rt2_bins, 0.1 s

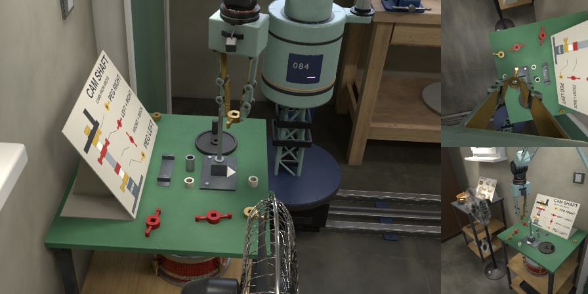R 791 -260 256, 2 0 -100, -35 -94 -1, 35. Camera 1955 -280 979, -81 -1 -59, -3 100 3

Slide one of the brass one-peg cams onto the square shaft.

0 118 122 135 128 128 145 255
